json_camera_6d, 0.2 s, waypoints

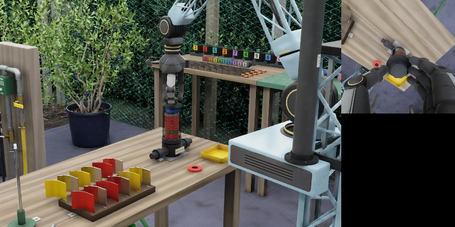R 6 -62 1988, -1 96 28, 8 -28 96, 54, tips 0 -39 176, 30 37 178, 0 38 178, -30 37 178. Camera 745, 0 -96 -28
{"arm": {"position": [0.006, -0.062, 1.988], "rotation": [-0.997, -0.032, 0.076, 0.082, -0.277, 0.957], "gripper": 0.054, "thumb": [0.000, -0.039, 0.176], "index": [0.030, 0.037, 0.178], "middle": [0.000, 0.038, 0.178], "ring": [-0.030, 0.037, 0.178]}}

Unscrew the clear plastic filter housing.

{"arm": {"position": [0.004, -0.062, 1.988], "rotation": [-0.885, -0.132, 0.446, 0.465, -0.246, 0.850], "gripper": 0.053, "thumb": [0.000, -0.039, 0.176], "index": [0.030, 0.037, 0.178], "middle": [0.000, 0.038, 0.178], "ring": [-0.030, 0.036, 0.178]}}
